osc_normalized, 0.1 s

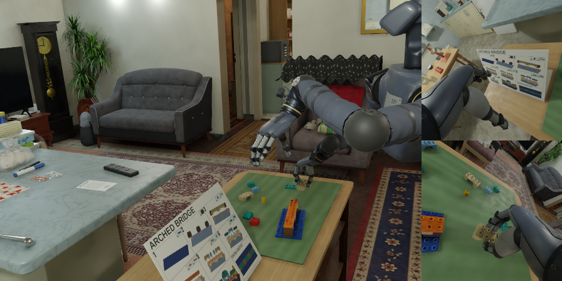R 355 -329 98, 4 -4 -100, 74 -67 5, 26, tips 15 26 124, 24 66 125, 6 67 125, -10 41 57, -21 40 52. L 532 162 395, 0 0 -100, -91 -42 0, 96, tips 15 12 123, 21 -106 124, 4 -106 125, -13 -107 122, -28 -104 102. Base. Camera 628 1285 792, 7 -96 -29, -100 -5 -6

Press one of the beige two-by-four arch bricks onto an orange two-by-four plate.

[0.077, 0.134, 0.000, 0.005, 0.001, 0.163, 0.78, 0.000, 0.000, 0.000, 0.000, 0.000, 0.000, 0.000, 0.000, 0.000, 0.000, 0.000, 0.000, 0.000, 0.000, 0.000, 0.000, 0.000, 0.000, 0.000, 0.000, 0.000, -1.00, 0.000, 0.000, 0.000, 0.000, 0.000, 0.000, 0.000, 0.000, 0.000, 0.000, 0.000, 0.000, 0.000, 0.000, 0.000, 0.000, 0.000, 0.000]
